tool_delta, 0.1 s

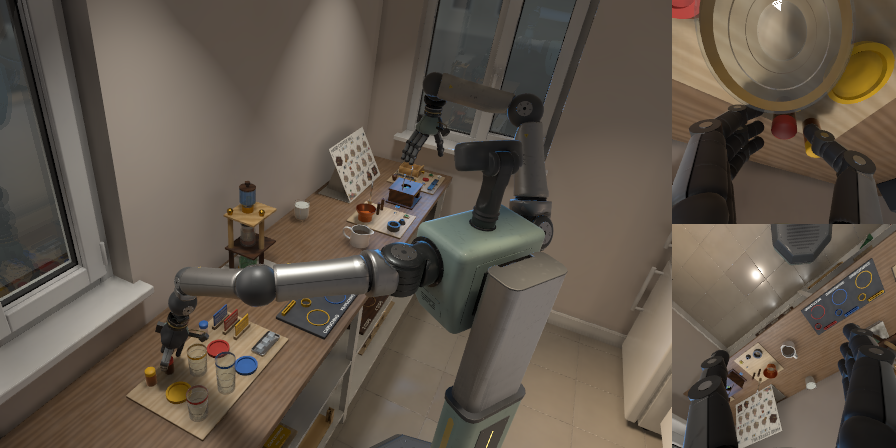R 368 637 1563, 0 100 0, -87 0 -50, 126, tips 0 -75 145, 23 74 147, 0 74 147, -23 74 147. L -406 1131 1022, -26 97 0, -1 0 -100, 46, tips 0 32 145, 23 -31 147, 0 -31 147, -23 -31 147. Base. Camera 1198, 5 52 85, 100 -9 0

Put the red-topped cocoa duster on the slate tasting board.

R500500500 L501501503500500500501t500500500i500500500m500500500r500500500 B500500500
